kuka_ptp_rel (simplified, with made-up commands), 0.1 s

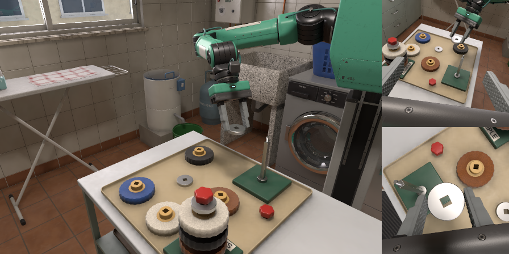R joints 53 70 -55 117 -94 63 -13, 551 -296 200, 31 44 -84, 81 -58 0, 51. L joints 58 39 -38 104 110 -66 141, 592 78 392, 5 -93 -36, -100 -4 -4, 110. Torso joints 710. Base. Camera 1184 -3 533, -73 -52 -44, -58 82 -1

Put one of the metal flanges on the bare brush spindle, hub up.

R: PTP_REL {A1 0.02, A2 -1.40, A3 -0.40, A4 2.09, A5 -1.86, A6 0.61, A7 2.17}
R: GRIP(40.6)
